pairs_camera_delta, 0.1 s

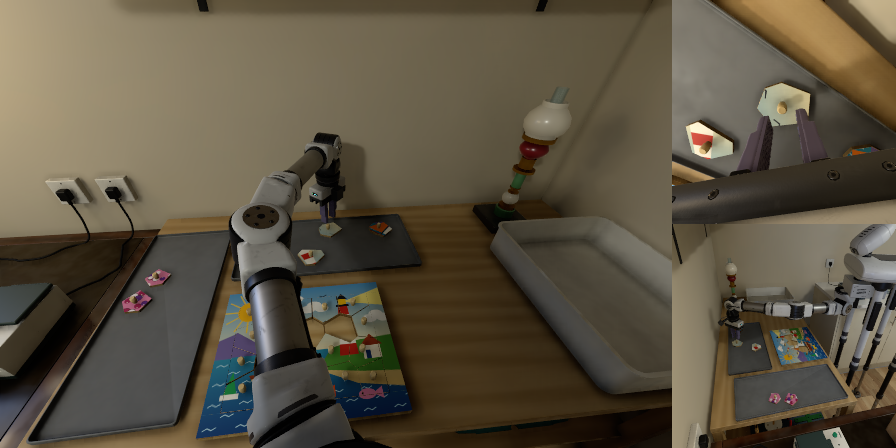R -23 -25 831, 0 78 62, 61 -49 62, 27. Base. Camera 561, 0 -78 -62

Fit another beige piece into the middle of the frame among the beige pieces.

position x=-2 y=+9 z=+7 rotation rx=+0.0 ry=-0.1 rz=+0.0 | base forward=+0 left=+0 turn_left=+0.0
